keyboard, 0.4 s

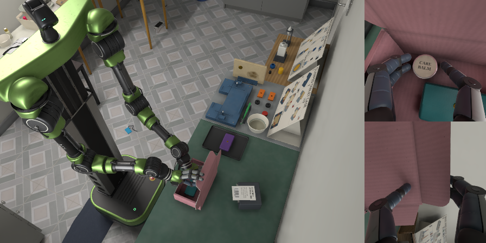R -10 1296 596, 98 0 -20, 0 -100 0, 63, tips 0 -38 145, 12 44 147, -12 40 147. L 24 1500 694, 70 70 -13, -30 12 -95, 59, tips 0 40 146, 12 -36 146, -12 -37 147. Base. Camera 2323, -6 81 59, 100 7 0

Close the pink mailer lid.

R> a14 f35 w6 i1 j1 x4 thumb 0 4 -1 index 0 3 0 middle 0 1 -1 L> z2
